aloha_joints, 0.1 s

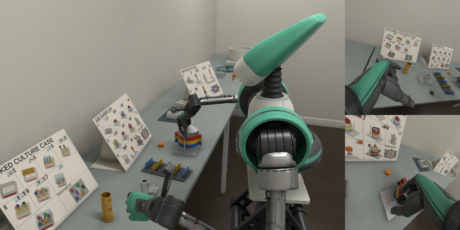R joints -25 71 17 124 33 -87 83, 378 -459 129, -2 0 -100, 55 -84 -1, 34, tips 21 5 126, 15 65 125, 6 43 72, -10 41 65, -22 40 58. L joints -6 27 36 122 86 -86 21, 376 285 242, 0 -82 -57, -100 1 -1, 68, tips 15 9 124, 15 -103 125, 6 -44 74, -10 -40 66, -21 -39 60. Torso joints 348. Base. Camera 155 1067 828, 17 -92 -36, -98 -18 -1
[-0.111, 0.465, 0.622, 2.129, 1.500, -1.501, 0.366, 0.71, 0.015, 0.009, 0.124, 0.015, -0.103, 0.125, 0.006, -0.044, 0.074, -0.010, -0.040, 0.066, -0.021, -0.039, 0.060, -0.432, 1.233, 0.301, 2.157, 0.582, -1.520, 1.451, 0.35, 0.021, 0.005, 0.126, 0.015, 0.065, 0.125, 0.006, 0.043, 0.072, -0.010, 0.041, 0.065, -0.022, 0.040, 0.058, 0.348, 0.000, 0.000, 0.000]

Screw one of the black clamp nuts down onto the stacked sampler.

[-0.111, 0.465, 0.622, 2.127, 1.500, -1.501, 0.365, 0.70, 0.015, 0.010, 0.124, 0.015, -0.103, 0.125, 0.006, -0.044, 0.073, -0.010, -0.040, 0.066, -0.022, -0.039, 0.060, -0.429, 1.234, 0.298, 2.158, 0.580, -1.519, 1.455, 0.15, 0.015, 0.027, 0.125, 0.015, 0.065, 0.125, 0.006, 0.043, 0.074, -0.010, 0.041, 0.066, -0.021, 0.040, 0.059, 0.348, 0.000, 0.000, 0.000]
